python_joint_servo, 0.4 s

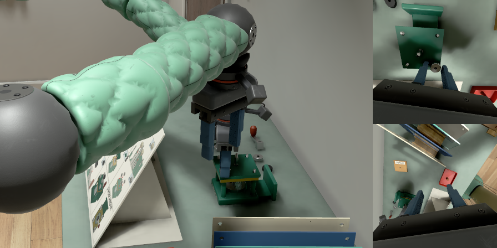R joints 100 37 -99 101 -83 85 113, 789 -112 312, 0 0 -100, -77 -64 0, 58. L joints 86 36 -103 91 86 -74 -130, 841 161 97, 0 0 -100, -9 -100 0, 33. Torso joints 745. Camera 646 -1041 845, 8 88 -46, 100 -8 2
right.servo_j([1.739, 0.648, -1.728, 1.768, -1.456, 1.485, 1.977])
right.gripper.move(0.058)
left.servo_j([1.496, 0.637, -1.800, 1.582, 1.501, -1.290, -2.273])
left.gripper.move(0.033)
torso.move(0.745)

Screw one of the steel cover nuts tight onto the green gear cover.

left.servo_j([1.491, 0.638, -1.792, 1.586, 1.491, -1.294, -2.024])
left.gripper.move(0.038)
